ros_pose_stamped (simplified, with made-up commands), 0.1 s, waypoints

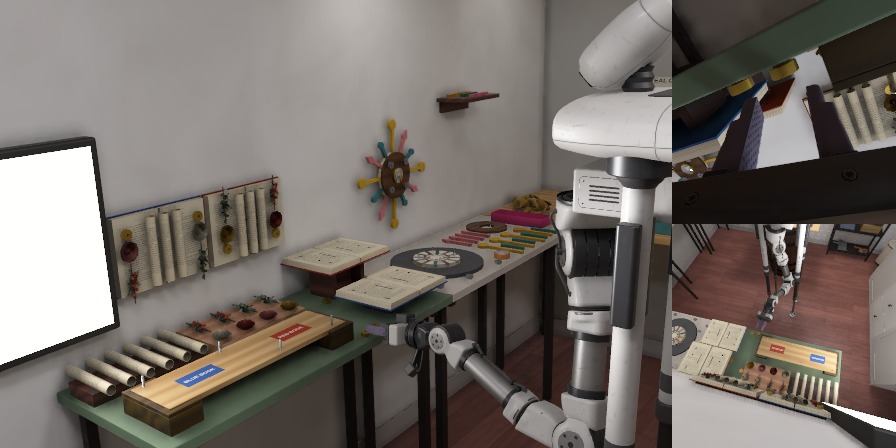R 764 -2 30, 98 -13 -16, 16 97 20, 36. Base. Camera -254 1291 723, 64 -73 -25, -76 -65 -5
pose: {position: {x: 0.7645, y: -0.0023, z: 0.0303}, orientation: {x: 0.128, y: 0.752, z: 0.023, w: 0.646}}
gripper: {position: 0.0362}
base: {forward: 0.0000, left: 0.0000, turn_left: 0.000}

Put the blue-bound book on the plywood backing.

pose: {position: {x: 0.7502, y: -0.0233, z: 0.0708}, orientation: {x: 0.432, y: 0.662, z: 0.277, w: 0.546}}
gripper: {position: 0.0762}
base: {forward: 0.0001, left: -0.0002, turn_left: 0.000}
